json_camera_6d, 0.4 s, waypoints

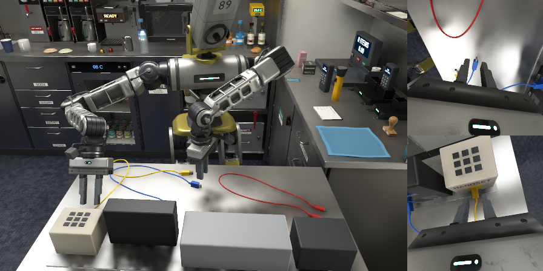R -321 183 870, -2 100 -6, -100 -2 6, 29. L -4 119 988, 1 86 52, -40 48 -78, 26. Base. Camera 676, -1 -86 -52
{"right": {"position": [-0.321, 0.183, 0.870], "rotation": [-0.062, -0.062, -0.996, -0.998, -0.016, 0.063], "gripper": 0.029}, "left": {"position": [-0.004, 0.119, 0.988], "rotation": [0.916, 0.195, -0.350, -0.400, 0.477, -0.782], "gripper": 0.026}, "base": [0.000, 0.000, 0.000]}

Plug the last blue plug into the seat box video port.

{"right": {"position": [-0.320, 0.139, 0.856], "rotation": [-0.062, -0.060, -0.996, -0.998, -0.016, 0.063], "gripper": 0.037}, "left": {"position": [-0.017, 0.124, 0.989], "rotation": [0.916, 0.196, -0.349, -0.400, 0.476, -0.783], "gripper": 0.026}, "base": [0.000, 0.000, 0.000]}
